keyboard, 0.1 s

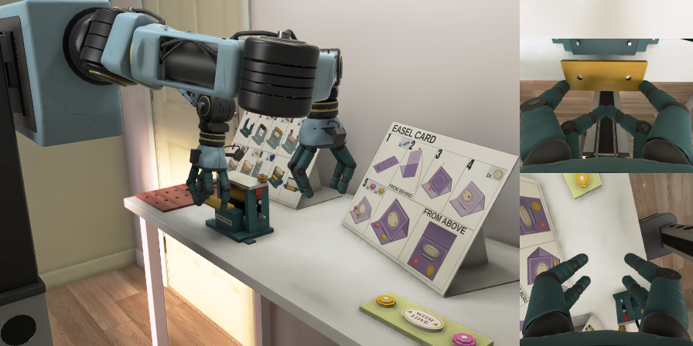R 108 293 931, 1 100 0, -96 1 -27, 48, tips 18 -32 131, 19 32 131, -19 32 131, -19 -32 131. L -140 386 1131, -16 98 -10, 59 1 -81, 90, tips 19 50 130, 19 -56 131, -19 -5 124, -19 5 124. Base. Camera 479, -1 27 96, 100 3 0

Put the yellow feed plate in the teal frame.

L> x15
